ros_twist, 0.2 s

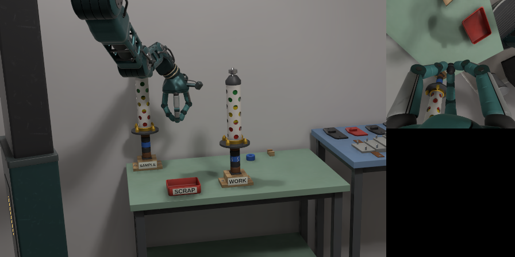R 441 471 222, 0 0 -100, -98 -18 0, 14, tips 0 -15 151, 14 8 151, -12 7 151. Base. Camera -251 -1392 721, 36 90 -26, 92 -38 -4

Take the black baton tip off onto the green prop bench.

twist: {linear: {x: 0.000, y: 0.001, z: -0.096}, angular: {x: 0.00, y: 0.00, z: 0.00}}
gripper: {position: 0.000}
thumb: {thumb_x: 0.000, thumb_y: 0.000, thumb_z: 0.000}
index: {index_x: 0.000, index_y: 0.000, index_z: 0.000}
middle: {middle_x: 0.000, middle_y: 0.000, middle_z: 0.000}
cmd_vel: {linear: {x: 0.000, y: 0.000}, angular: {z: 0.00}}
